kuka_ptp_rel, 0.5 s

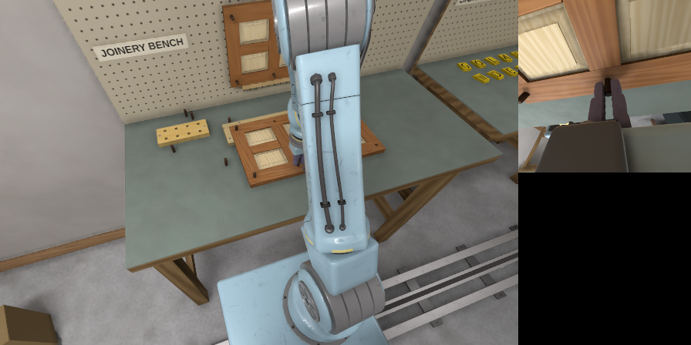R joints -4 28 -23 129 17 30 -48, 430 -100 42, 1 0 -100, 0 -100 0, 9. Torso joints 506. Base. Camera 9 162 634, 56 -19 -80, -31 -95 0

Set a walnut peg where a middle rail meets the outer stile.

PTP_REL {A1 -0.60, A2 -0.96, A3 -0.82, A4 -0.15, A5 -1.21, A6 1.21, A7 0.40}
GRIP(20.2)
